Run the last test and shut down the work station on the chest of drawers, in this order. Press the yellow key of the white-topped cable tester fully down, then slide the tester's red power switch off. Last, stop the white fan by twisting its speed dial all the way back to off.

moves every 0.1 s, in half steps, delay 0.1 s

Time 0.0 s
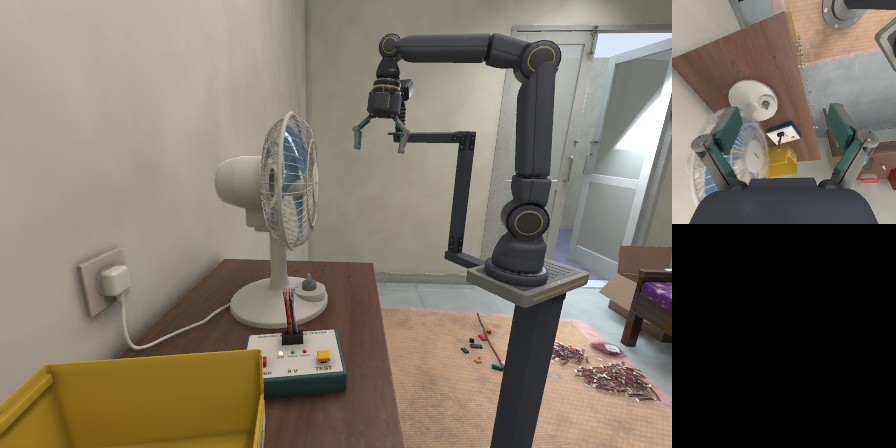C515 R524506446491599495594507468096e600461426

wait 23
R497508482500494503460
R494518462500490507460
R489528443502488509460
R487536430500486510500
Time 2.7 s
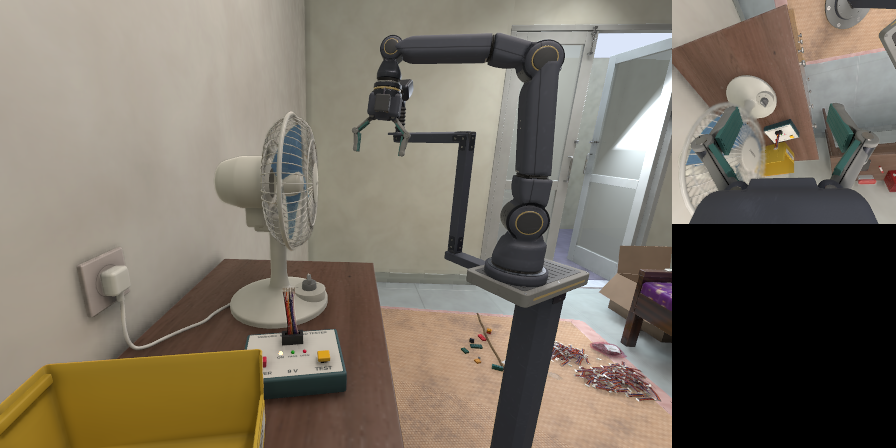C515 R524508442489599495595510472096e602461425

R485542418501484512500
R483544412501484512460
R482548411500486510460
R482548411500486510460
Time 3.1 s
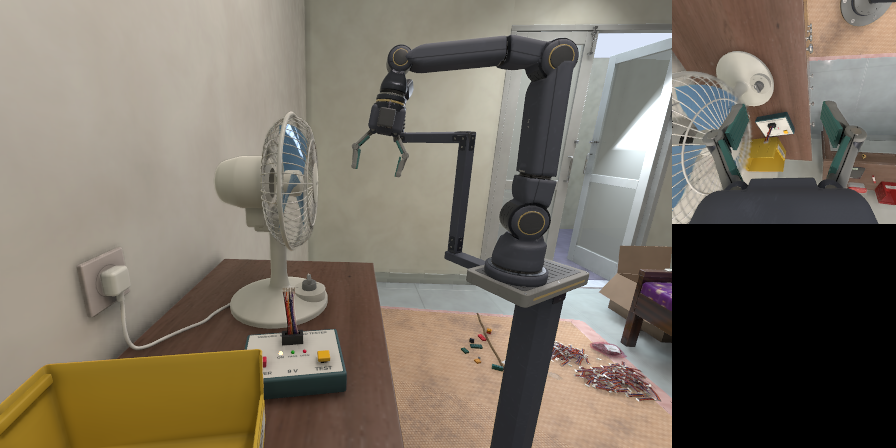C515 R520517425481598495597518483080e606461423

R481548412501486512460
R481550412501486512460
R479552413503486510460
R479550413503486510460
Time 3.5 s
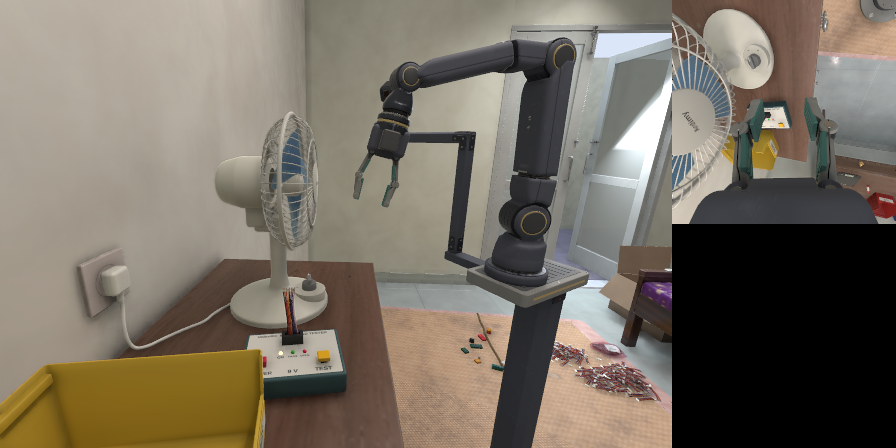C515 R516528405474596494597525494044e603461423

R477550414503486510465
R475552414501486512500
R475554414501486512500
R473554415503486510500
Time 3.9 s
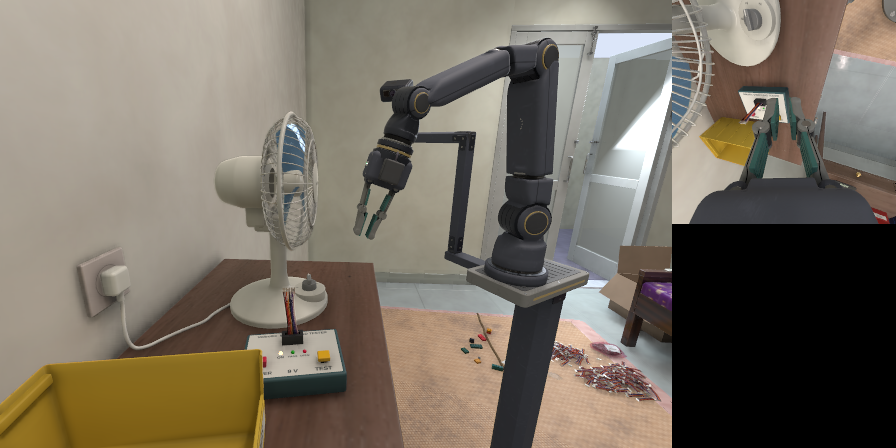C515 R511539386467594493594533505007e593462421

R471554416503486510500
R468554419504486512500
R465552418504486512500
R462552421506486511500
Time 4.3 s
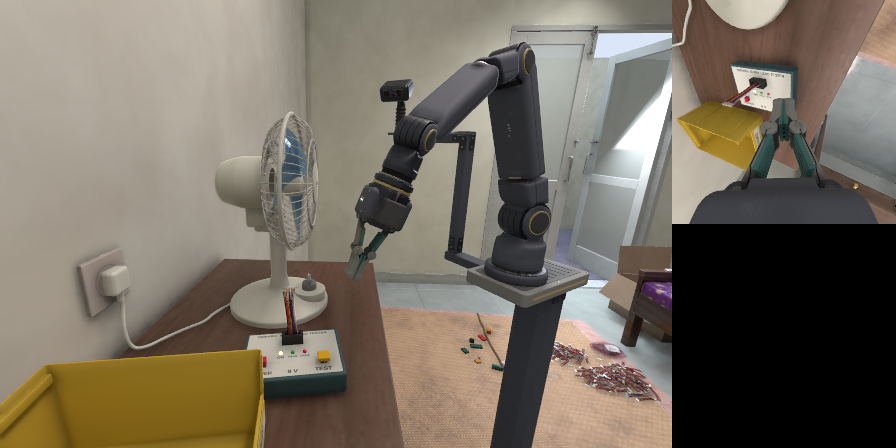C515 R505551367461592492590540516000e579466414

R462546433506486511500
R463536448504488512500
R468524464503490510500
R474514479503492508500
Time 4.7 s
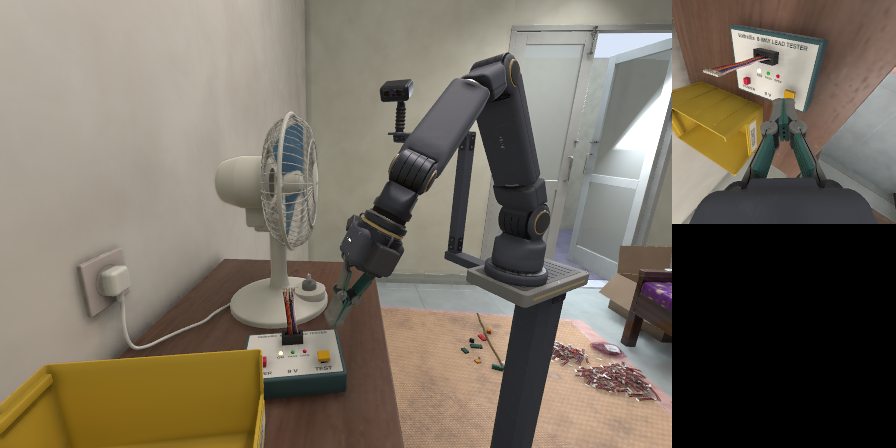C515 R498561352455589492585546527000e568473403

R486506491
R494502499
hold
hold
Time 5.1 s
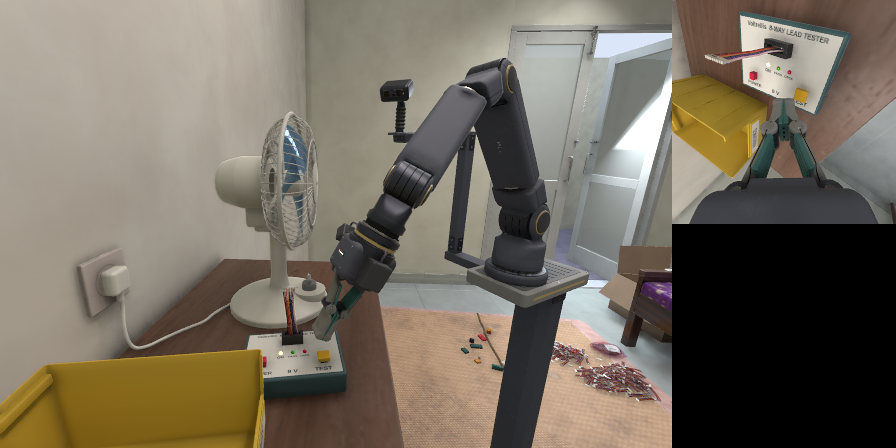C515 R495563349452587491582548531000e566475401

hold
hold
R498514504
R496530505e486510498
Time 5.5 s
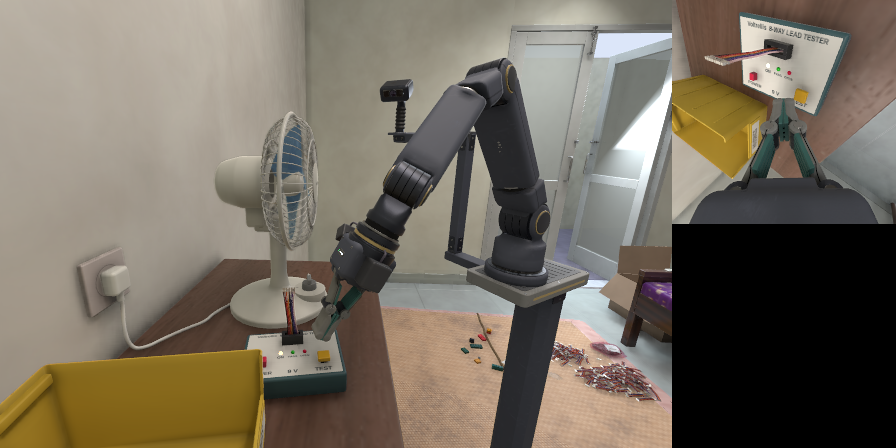C515 R495563349452587491582548531000e566475401

R497534502
R497530502
R500524503
R501518502
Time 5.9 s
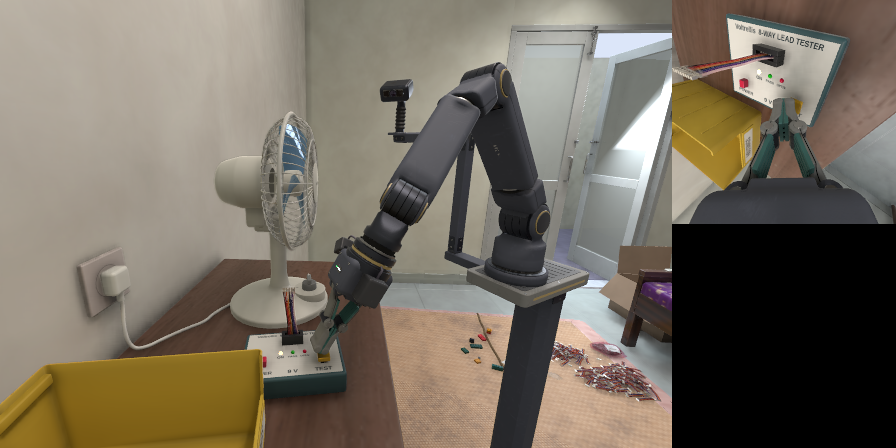C515 R494570350452587491582548530000e563477399

hold
hold
R500506500
hold
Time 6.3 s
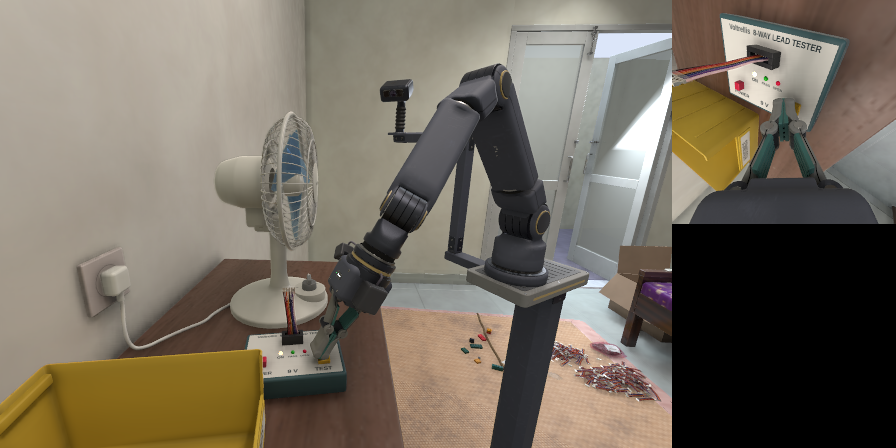C515 R494572350452587491582549530000e563478399

hold
R500492500
R494480499503500500500
R468476497
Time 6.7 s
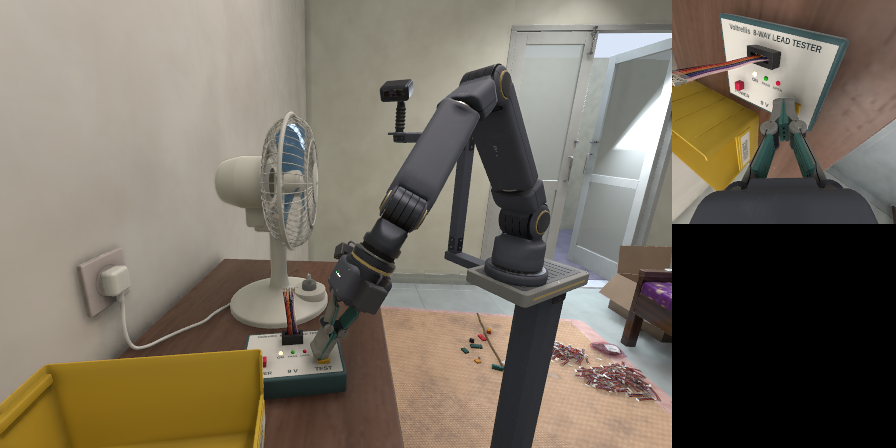C515 R494571350452587491582548530000e563477399

R440482493506500501500
R424492493506502501500
R420498491506502501500
R437504493506502501500
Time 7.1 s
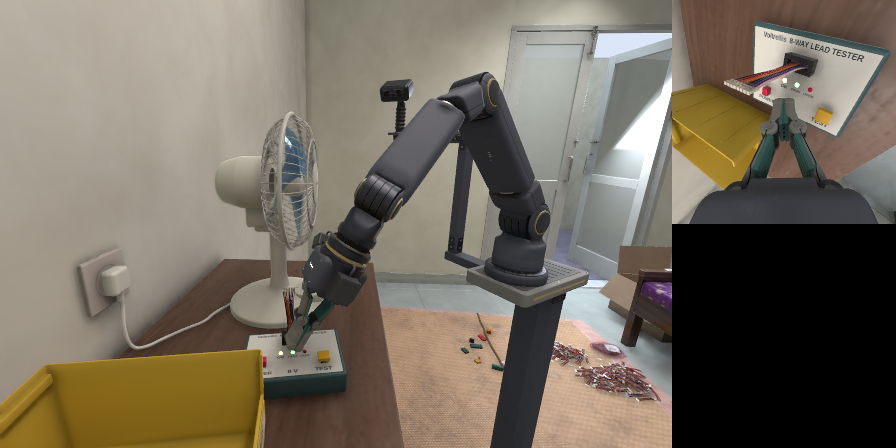C515 R482567349452587495582547532000e557482398

R462508496504500502500
R483506498502500503500
R494502499501500502500
hold
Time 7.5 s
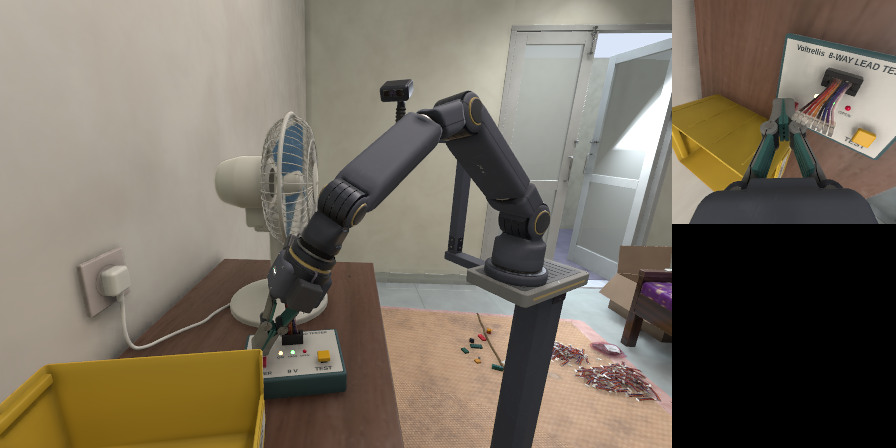C515 R473569348451587498582547533000e551489395

hold
hold
R500508500
R500514500
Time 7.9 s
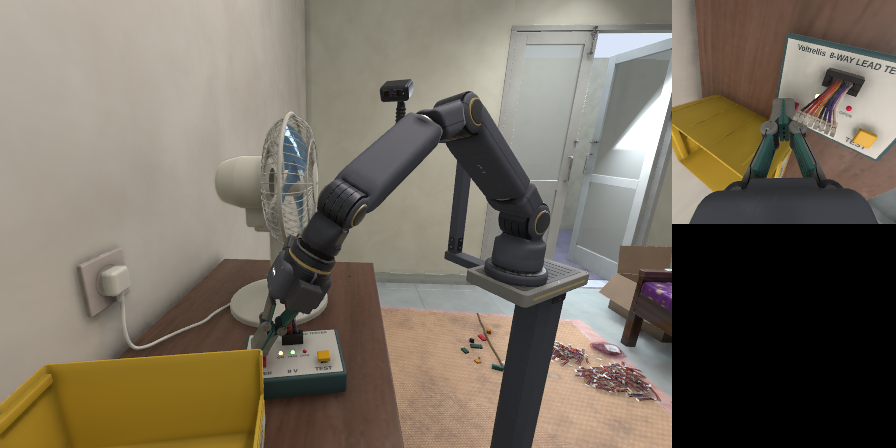C515 R473569348451587498582547533000e551489395

R500516500
R497512500
R492510499
R486508498
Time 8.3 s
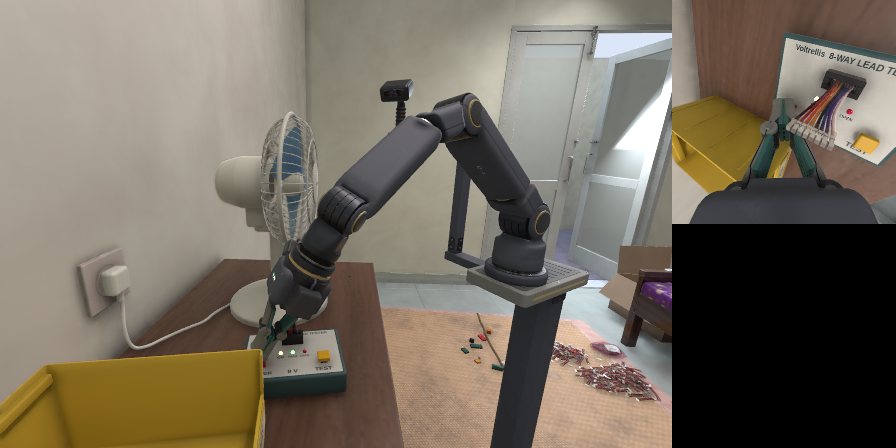C515 R472571348451587498582547533000e551490395

R486508498
R489508498
hold
R497506500
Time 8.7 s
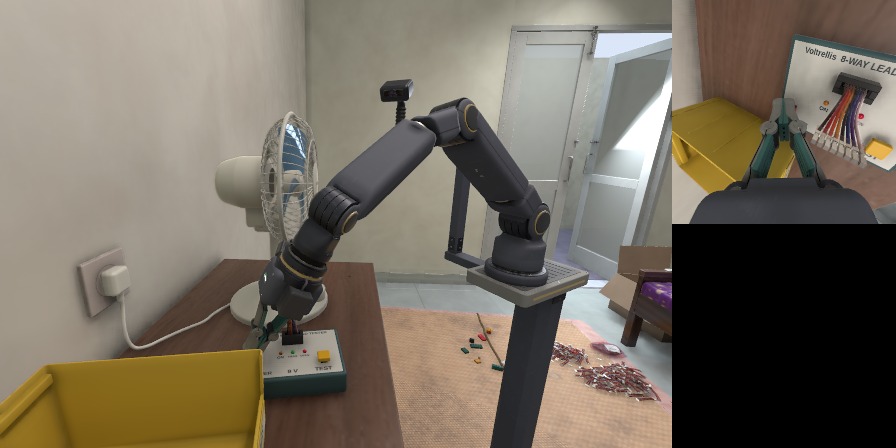C515 R470571347451587498582547533000e549492394

R497496500e495502506
R497484500
R500486500
R500494500
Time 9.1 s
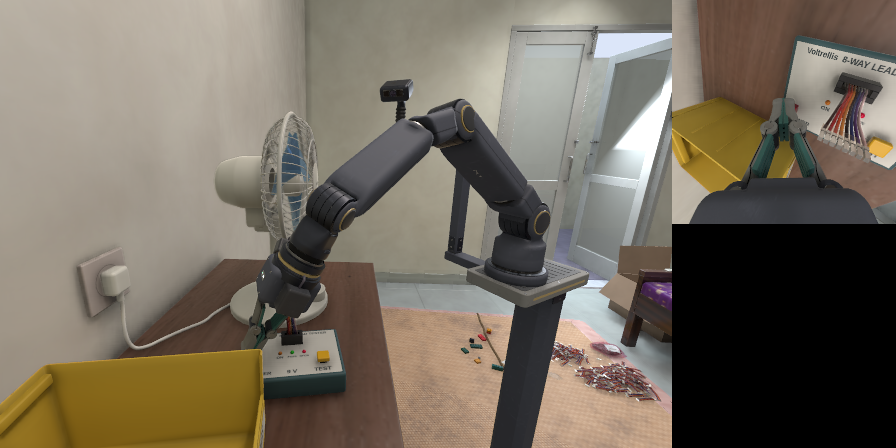C515 R469569347451587498582547533000e548492395

hold
hold
hold
R517492499508498501540
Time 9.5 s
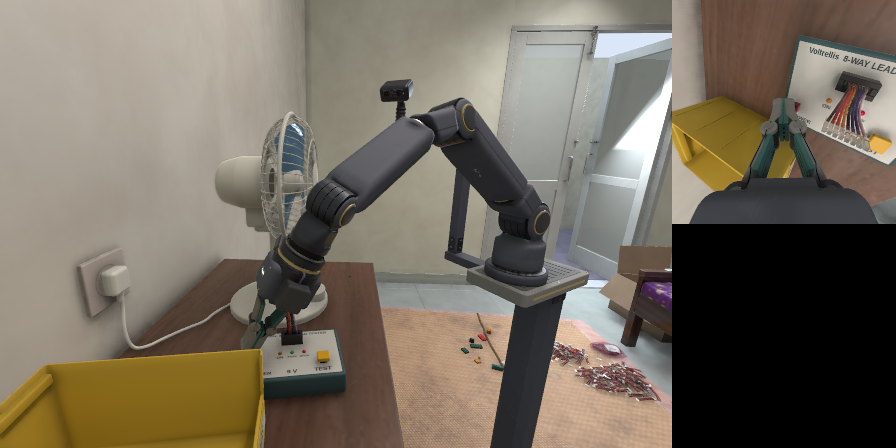C515 R469568347451587498582547533000e549492395

R538486501517494502540
R560480502522494503540
R573476507524494502540
R585476519524492502540
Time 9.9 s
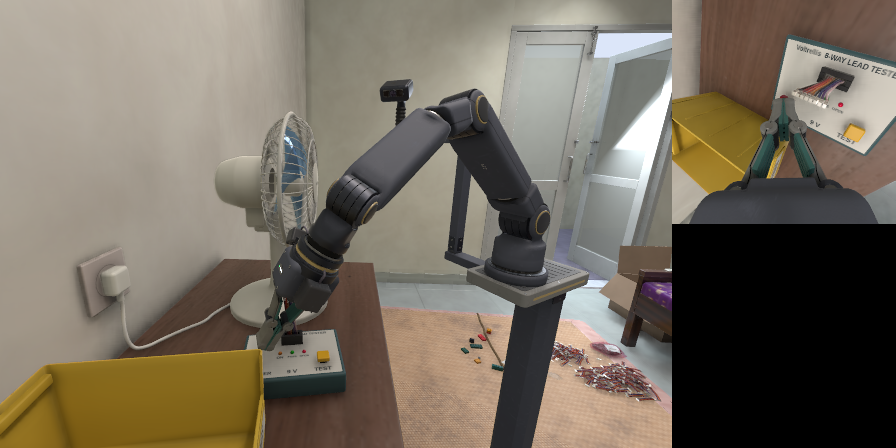C515 R477566348449586506580544540000e554487393

R588480533526492501540
R577488552527494499540e548460516
R563496570527494499500e538466524
R539506588524494499500
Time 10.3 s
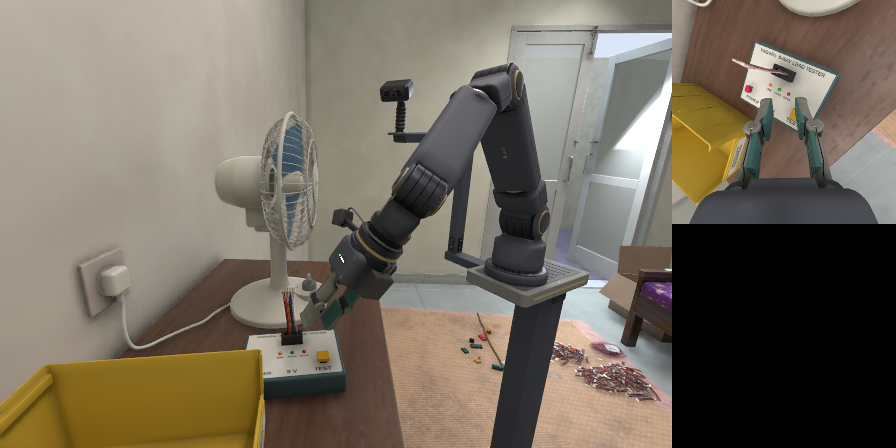C515 R495561355448583519577537553031e566477394

R517512598526496498500
R496514601526496498500
R484514598525494496500
R473512596526494495500
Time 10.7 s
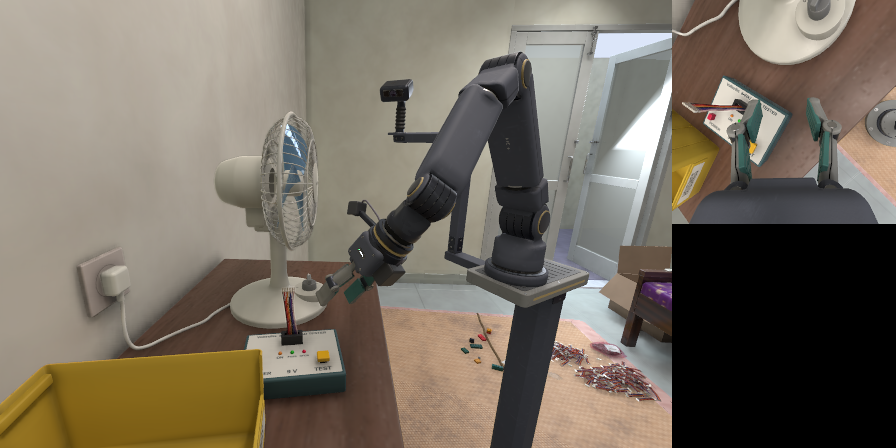C515 R500563375447578532574525562053e571473400

R468510593526496495500
R466508581525496496500
R471504565525496496500
R478502547522496496500
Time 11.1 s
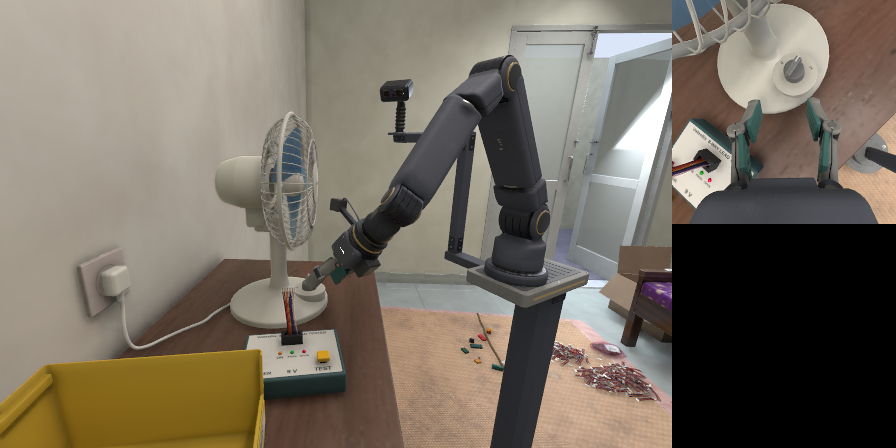C515 R493566395448573544572510569053e568474402

R485500529516498498500
R493500513509498498500
R498500504
hold
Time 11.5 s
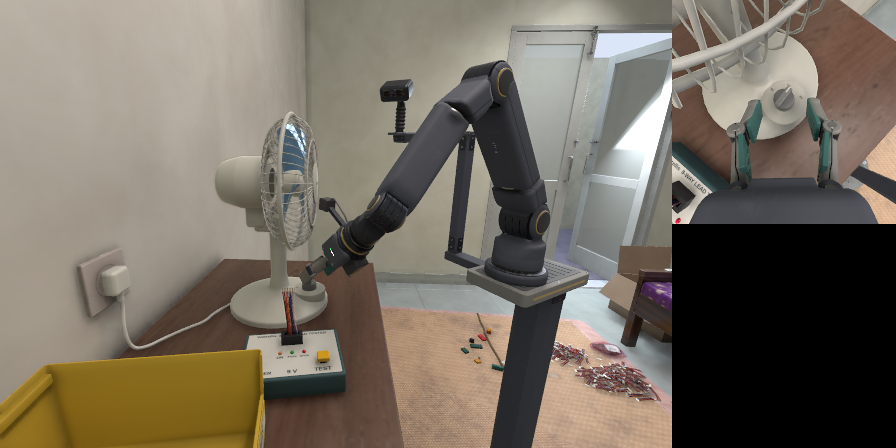C515 R489566403448568552571500571053e565475401

hold
hold
R492510506
R485522514
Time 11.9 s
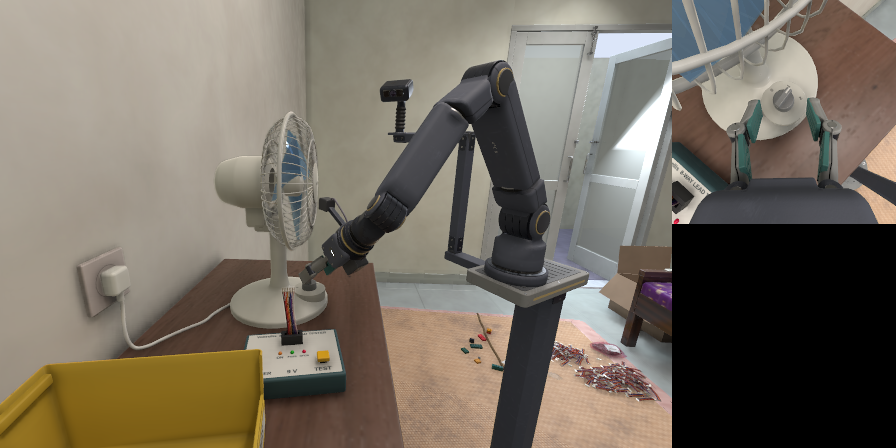C515 R489566403448568552570500571053e565475402

R482526519
R483524518e476514505
R487518513
R492512509
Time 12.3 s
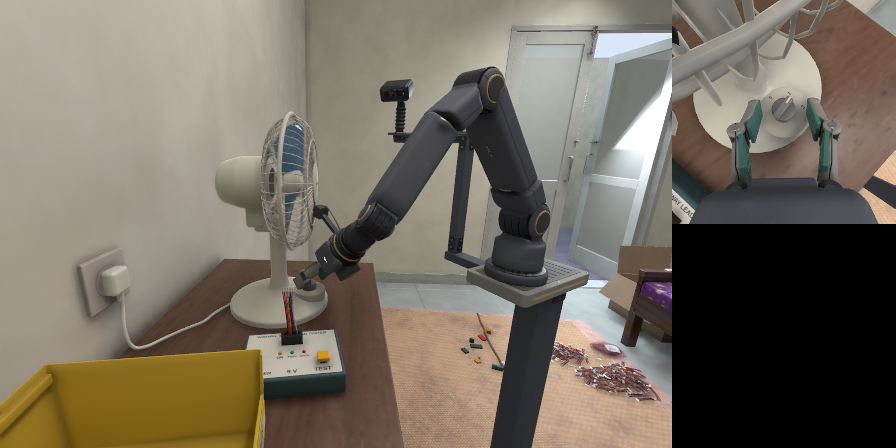C515 R486571406448568552570500571053e560478402

R495504504
hold
hold
hold
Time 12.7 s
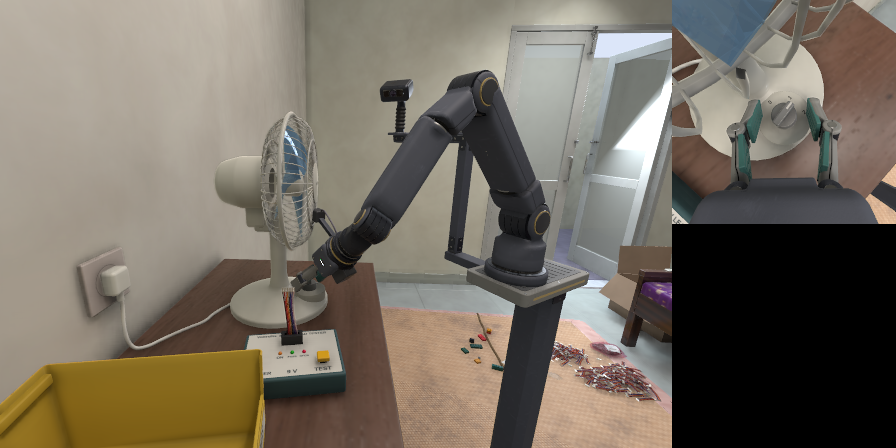C515 R484572407448568552570500571053e559479402

R500500500500500500469
hold
hold
hold
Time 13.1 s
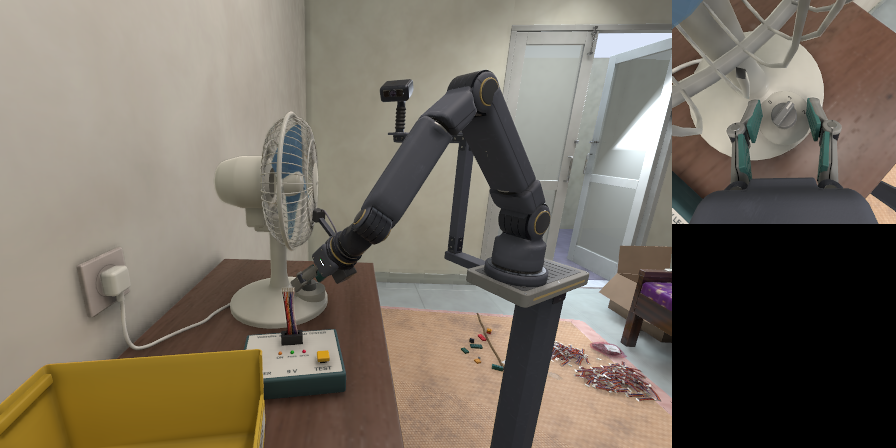C515 R484572407448568552570500571053e559479402

hold
hold
hold
hold
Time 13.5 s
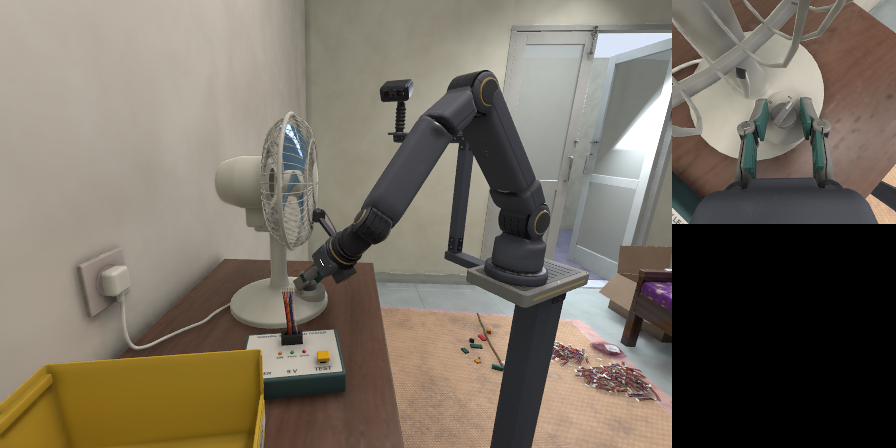C515 R484572407448568552570500571033e559479402

hold
hold
hold
Re512500476
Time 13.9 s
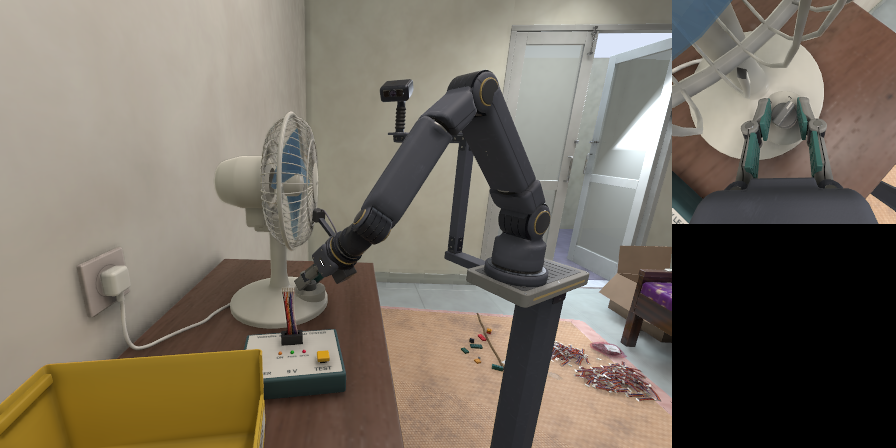C515 R484572407448568552570500571031e559479402

Re522502456
Re524504452
Re522508453
Re522510453
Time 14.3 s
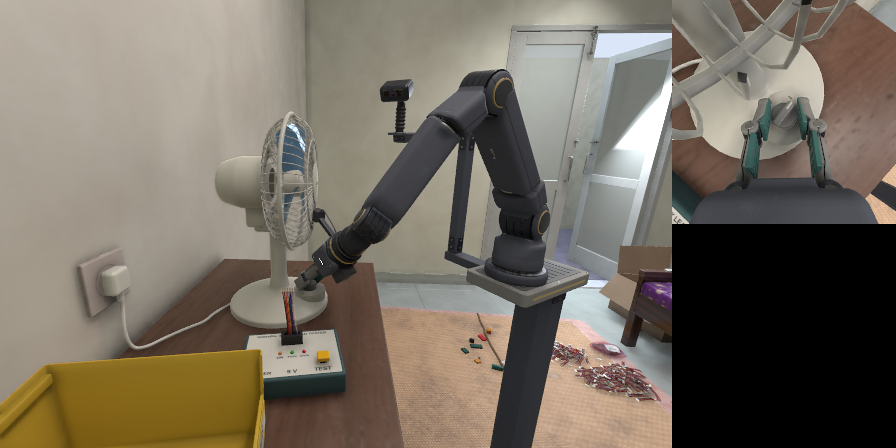C515 R484572407448569551570500571031e563480395

Re522512453
Re520514454
Re520518454
Re519520455
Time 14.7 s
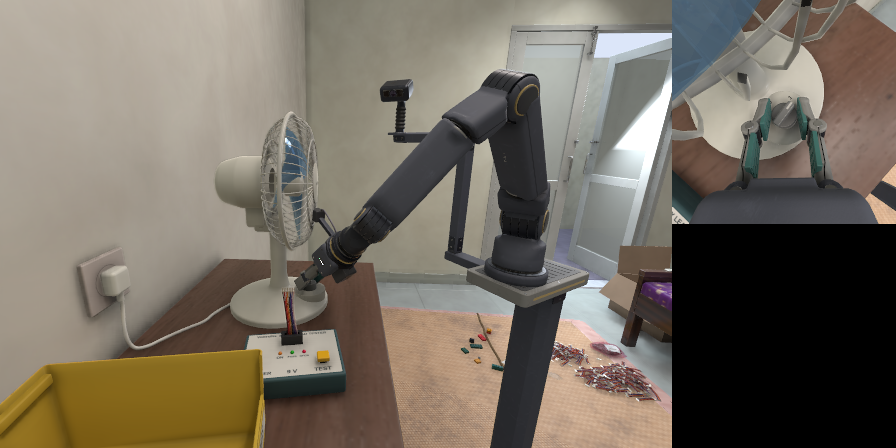C515 R484572407448569551570500571031e567482385

Re518520458
Re517522459
Re518524461
Re515524463
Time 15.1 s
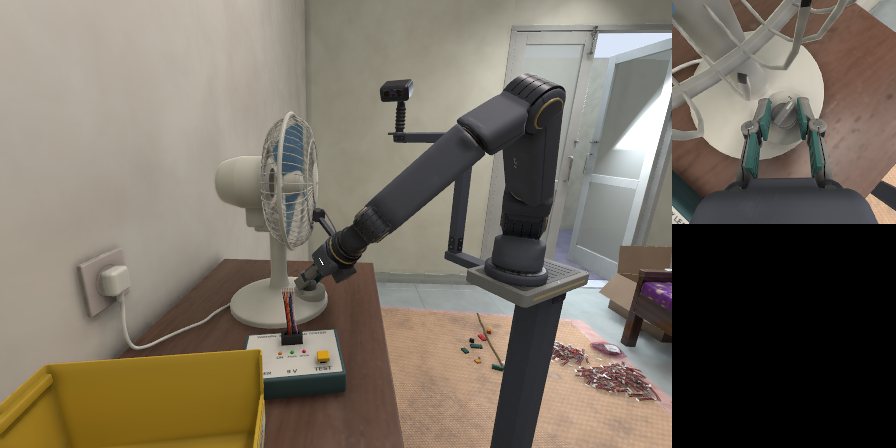C515 R484572407448569551570500571031e572486376

Re515524466
Re513526467
Re514526469
Re513526470
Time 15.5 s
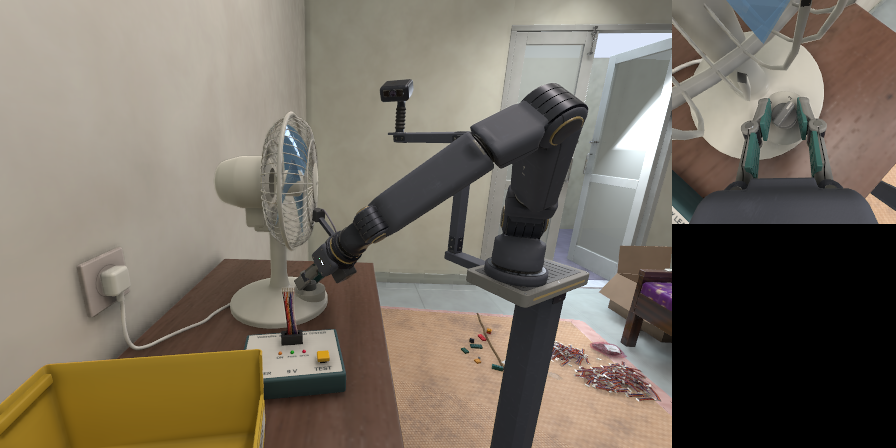C515 R484572408448569551570500571031e575491369

R500500500500490500500
R500500500500474500500
R500500500500466500500
R500500500500464500500
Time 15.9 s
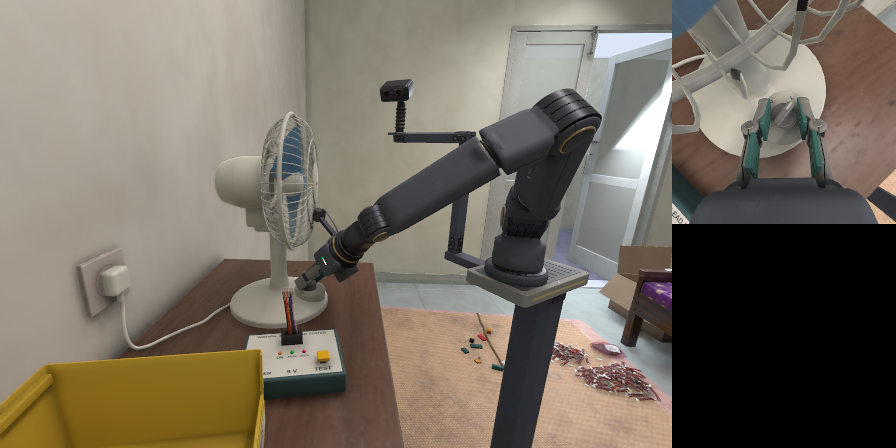C515 R484572407444568546563500578031e577492367

R500500500500462500500
R500500500500462500500
R500500500500464500500
R500500500500464500500
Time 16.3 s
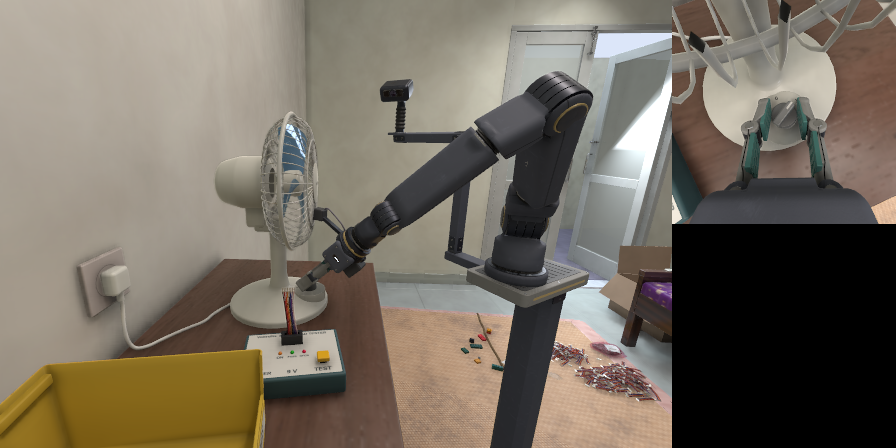C515 R484572407432568528538500593031e577485373

R500500500500462500500
R500500500500462500500
R500500500499464498500
R500500500499464498500
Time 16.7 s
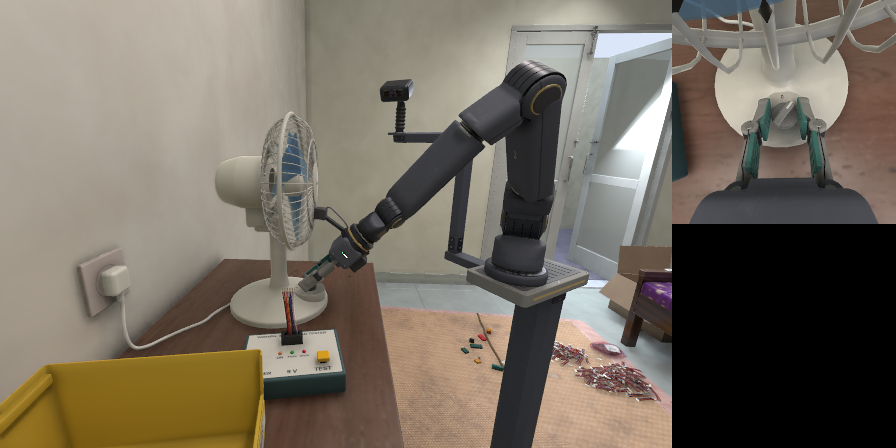C515 R484572407427568507509500600031e573479384

R500500500500462500500
R500500500500462500500
R498500501500464500500
R498500501500464500500
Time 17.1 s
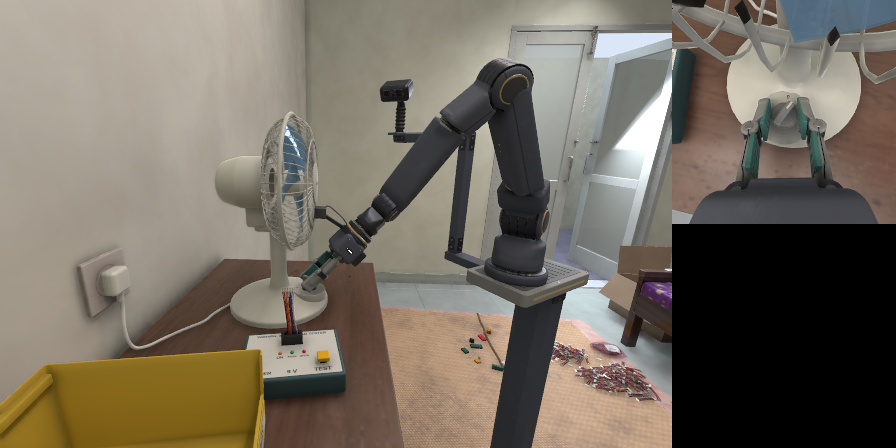C515 R484572407429568485479500598031e568476396

R498500501500464500500e474506525
R498500501498464501500
R498500501498466501500
R498500501500468500500
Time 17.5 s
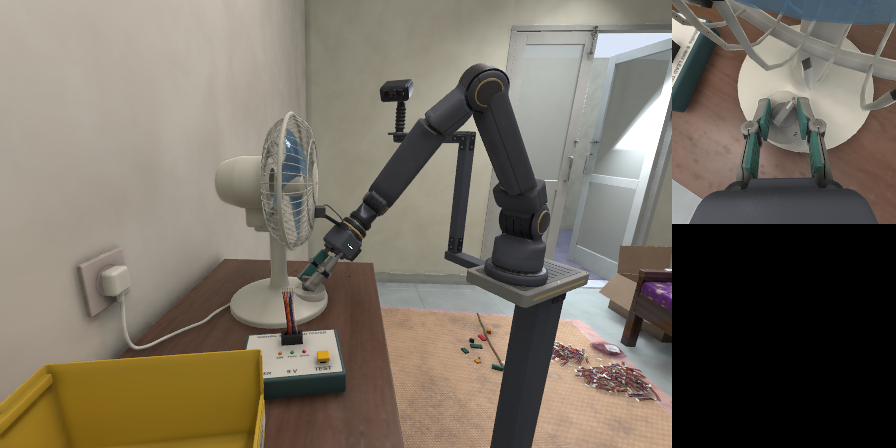C515 R484572407436568465452500588031e562477403

R498500501500480500500
R498500501500492500500
hold
hold
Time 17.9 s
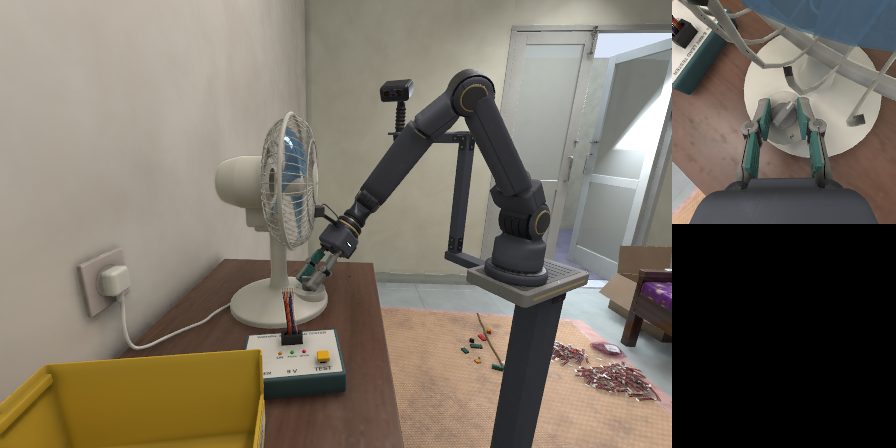C515 R484572407442568455439500579031e559478405

hold
hold
hold
hold
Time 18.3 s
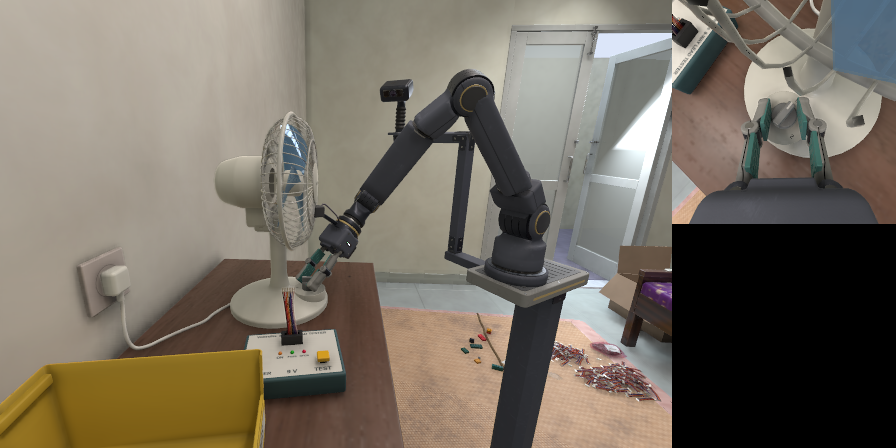C515 R484572407442568455439500579031e559478405

hold
hold
hold
hold
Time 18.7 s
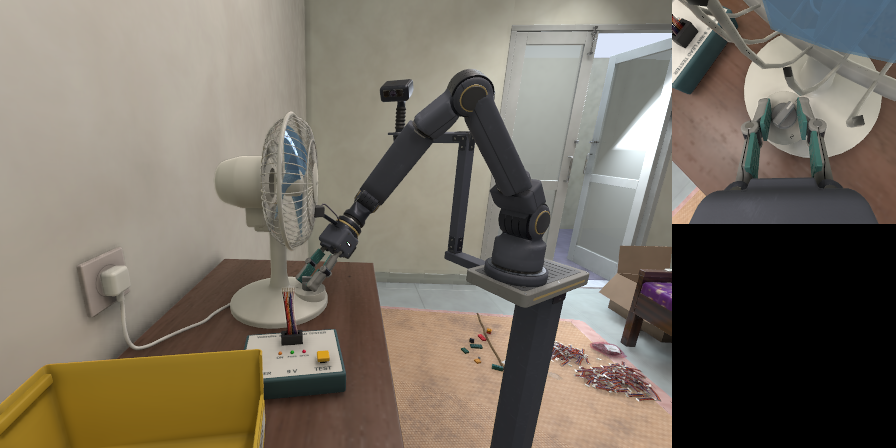C515 R484572407442568455439500579031e559478405

hold
hold
hold
hold
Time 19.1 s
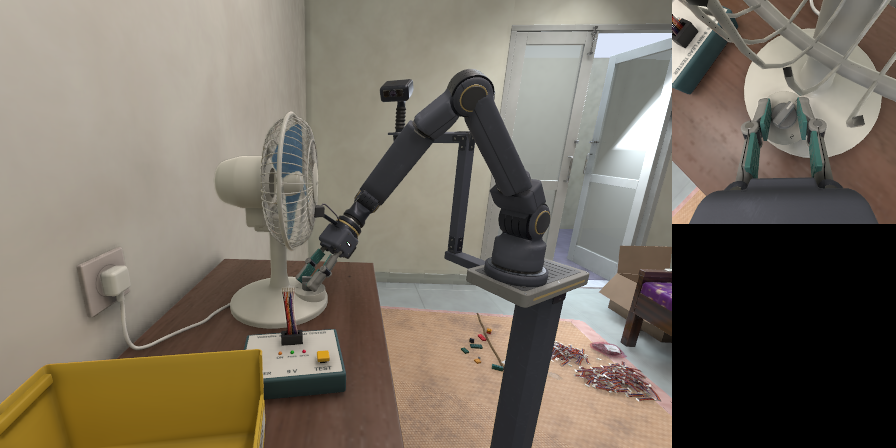C515 R484572407442568455439500579031e559478405

hold
hold
hold
hold
